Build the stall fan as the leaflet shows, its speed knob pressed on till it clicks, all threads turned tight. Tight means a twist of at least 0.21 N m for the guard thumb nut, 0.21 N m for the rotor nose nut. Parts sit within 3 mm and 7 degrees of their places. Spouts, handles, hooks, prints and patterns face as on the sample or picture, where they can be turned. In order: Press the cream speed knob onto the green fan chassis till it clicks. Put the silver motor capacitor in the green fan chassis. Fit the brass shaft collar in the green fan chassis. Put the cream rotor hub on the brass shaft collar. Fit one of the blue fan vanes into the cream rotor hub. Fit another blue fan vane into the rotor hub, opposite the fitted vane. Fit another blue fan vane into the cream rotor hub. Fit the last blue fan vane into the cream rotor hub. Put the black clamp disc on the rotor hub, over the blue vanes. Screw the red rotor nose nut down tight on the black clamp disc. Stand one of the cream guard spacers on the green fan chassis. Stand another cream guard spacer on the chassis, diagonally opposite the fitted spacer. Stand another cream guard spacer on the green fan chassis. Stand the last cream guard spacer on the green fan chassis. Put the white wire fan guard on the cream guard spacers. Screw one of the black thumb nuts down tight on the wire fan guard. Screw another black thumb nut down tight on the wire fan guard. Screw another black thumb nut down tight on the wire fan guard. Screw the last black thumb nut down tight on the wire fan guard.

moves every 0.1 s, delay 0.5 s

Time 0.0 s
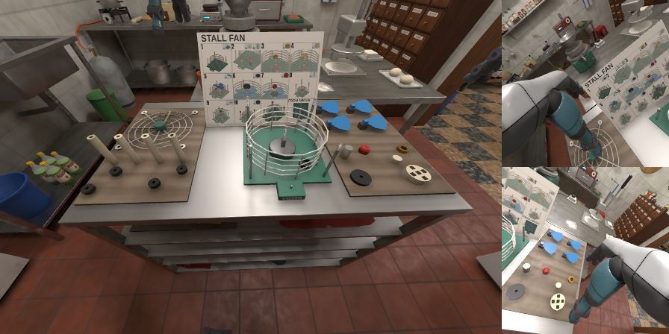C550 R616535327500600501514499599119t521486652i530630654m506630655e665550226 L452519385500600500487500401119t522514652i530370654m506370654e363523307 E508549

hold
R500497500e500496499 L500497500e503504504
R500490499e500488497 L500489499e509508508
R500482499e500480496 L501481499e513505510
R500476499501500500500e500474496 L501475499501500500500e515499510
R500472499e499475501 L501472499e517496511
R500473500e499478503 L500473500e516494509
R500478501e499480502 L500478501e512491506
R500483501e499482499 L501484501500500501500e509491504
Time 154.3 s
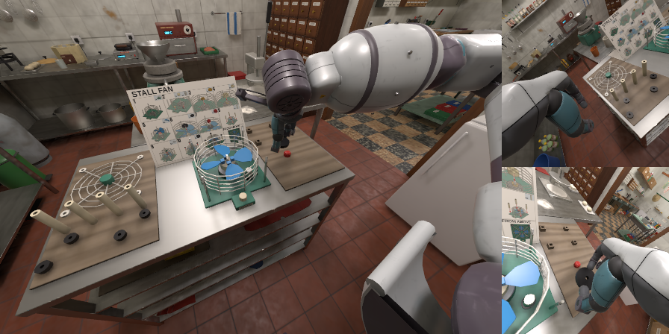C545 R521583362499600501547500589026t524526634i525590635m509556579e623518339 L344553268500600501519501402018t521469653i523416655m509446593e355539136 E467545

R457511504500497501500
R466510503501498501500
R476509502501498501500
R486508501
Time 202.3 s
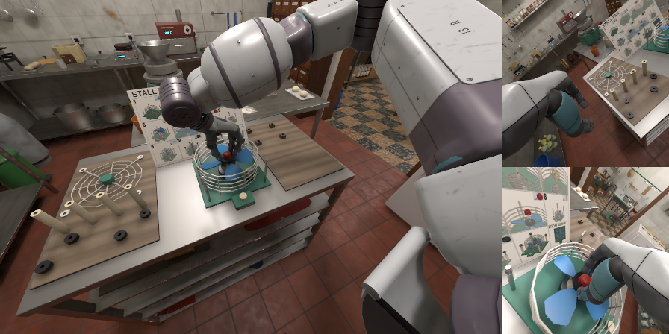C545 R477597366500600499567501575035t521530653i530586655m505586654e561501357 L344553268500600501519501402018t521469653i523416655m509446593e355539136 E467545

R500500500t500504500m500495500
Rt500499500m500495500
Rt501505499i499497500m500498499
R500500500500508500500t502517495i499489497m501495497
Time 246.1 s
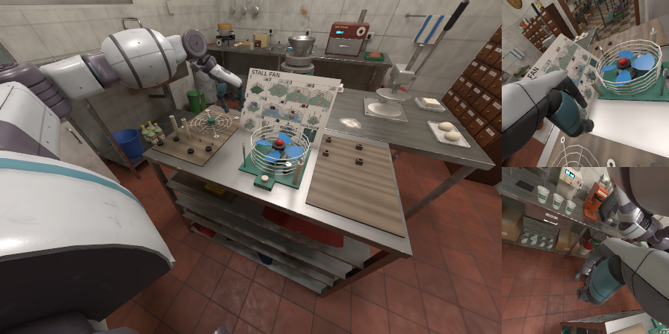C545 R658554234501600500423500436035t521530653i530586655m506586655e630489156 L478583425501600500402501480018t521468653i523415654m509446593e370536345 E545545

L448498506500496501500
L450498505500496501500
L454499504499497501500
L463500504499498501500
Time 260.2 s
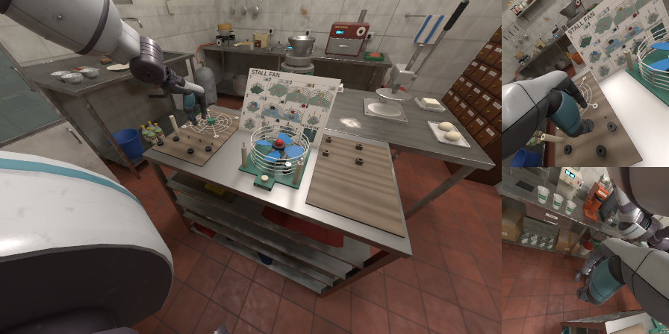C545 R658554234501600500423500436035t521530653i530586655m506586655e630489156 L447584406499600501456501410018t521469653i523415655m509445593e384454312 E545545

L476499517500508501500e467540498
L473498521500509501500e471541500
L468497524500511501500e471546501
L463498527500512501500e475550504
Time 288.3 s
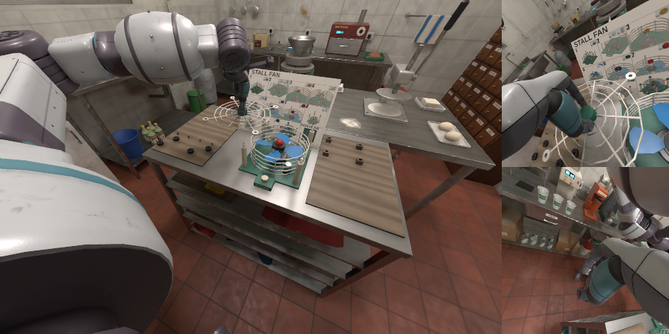C545 R658554234501600500423500436035t521530653i530586655m506586655e630489156 L491575409500600502510502401018t521469653i523416655m509444579e382524353 E545545

L531502480500500500500
L521504486
L512505492
L505506497
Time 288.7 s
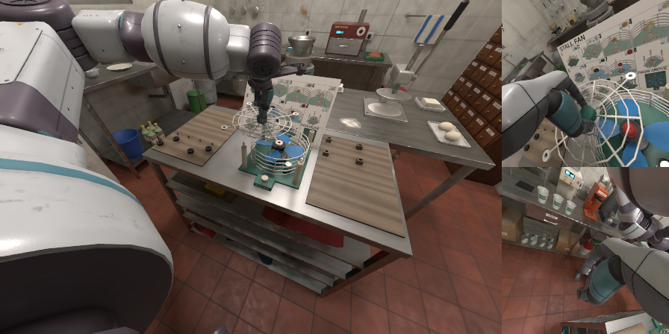C545 R658554234501600500423500436035t521530653i530586655m506586655e630489156 L511576396500600502510502401018t521469653i523416655m509444579e399511361 E545545

L501505499
L500503500
L500501500
hold
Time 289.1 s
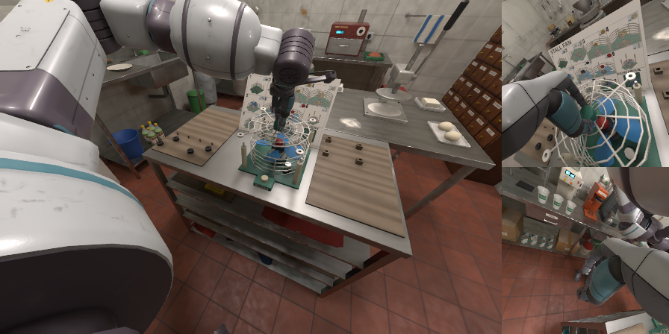C545 R658554234501600500423500436035t521530653i530586655m506586655e630489156 L525578387500600502510502401018t521469653i523416655m509444579e414504365 E545545

hold
hold
hold
Lt504470491i504528491
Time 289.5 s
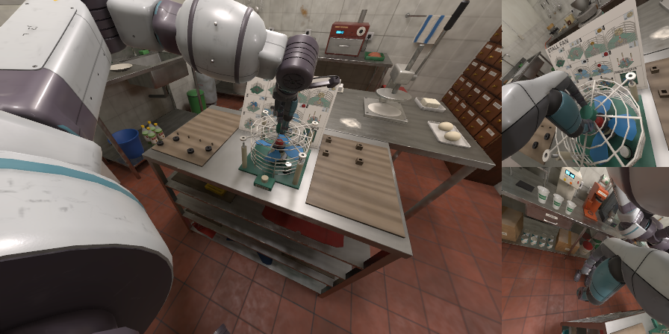C545 R658554234501600500423500436035t521530653i530586655m506586655e630489156 L527580386500600502510502400018t521469653i523416655m509444579e416504365 E545545

hold
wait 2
L500500500
hold
hold
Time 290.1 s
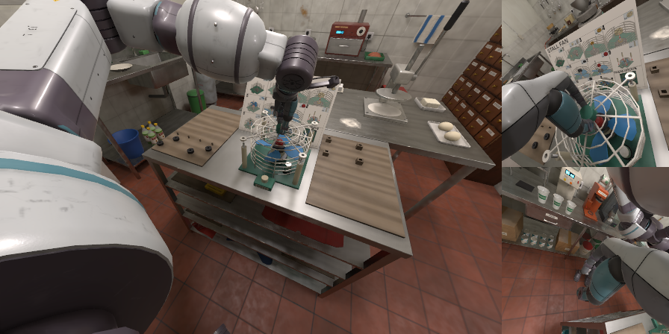C545 R658554234501600500423500436035t521530653i530586655m506586655e630489156 L527580386500600502510502400018t521469653i523416655m509444579e416504365 E545545

hold
L501502500
L500504500
L500506500
L500506499
L500506499
L500505500
L500504500
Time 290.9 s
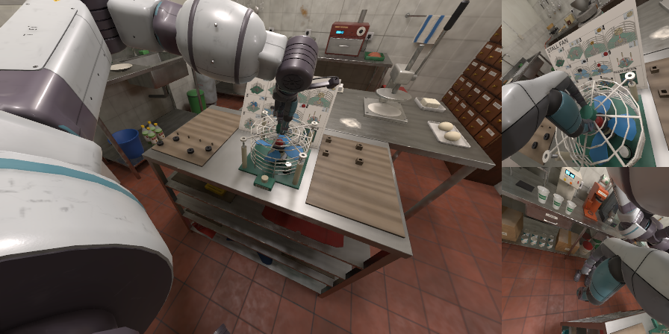C545 R658554234501600500423500436035t521530653i530586655m506586655e630489156 L527581386500600502510502400018t522469653i523416655m509444579e416504365 E545545

hold
L500501499
hold
L500500500
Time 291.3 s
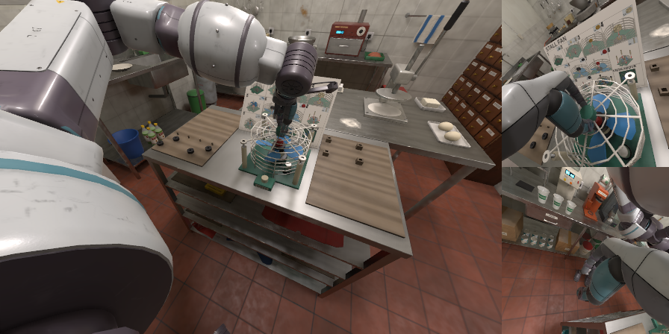C545 R658554234501600500423500436035t521530653i530586655m506586655e630489156 L527583386500600502510502400018t522469653i523416655m509444579e417505366 E545545

hold
L500500500
L500503500
L500507500
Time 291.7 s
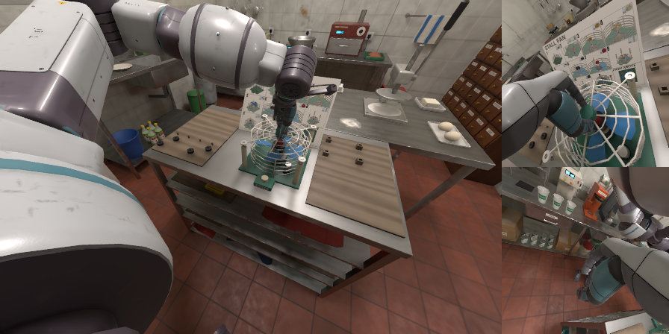C545 R658554234501600500423500436035t521530653i530586655m506586655e630489156 L527585386500600502510502400018t522469653i523416655m509444579e417505366 E545545

L500508500
L500506500
L500504500
L500502499
L500501499
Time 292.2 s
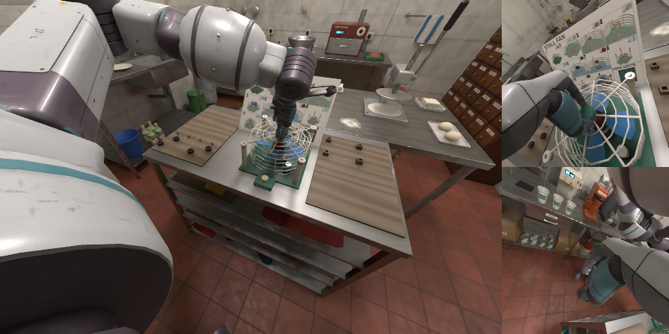C545 R658554234501600500423500436035t521530653i530586655m506586655e630489156 L527586386500600502510502400018t522469653i523416655m509444579e417505366 E545545

hold
hold
L500501500t502485496i502515496
Lt501500500i500501500
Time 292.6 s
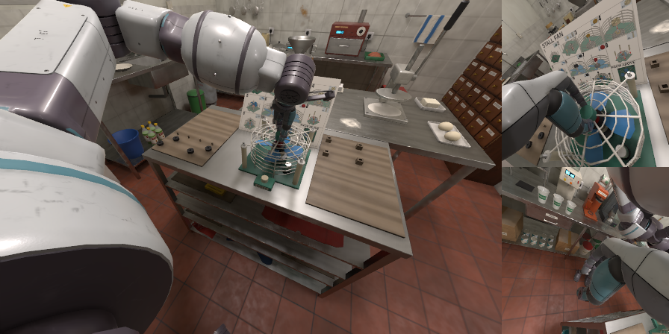C545 R658554234501600500423500436035t521530653i530586655m506586655e630489156 L527588386500600502510502400018t522468653i523416655m509444579e418506366 E545545

Lt500501500i500499500
hold
Lt500501500i500500499
L500500500i500499500
Lt500505500i499496500m500500501
Lt500505500i499495500m500501506
Lt500503500i500497500m500502509
Lm500502509
Li500501500m500500507
Lm500499505
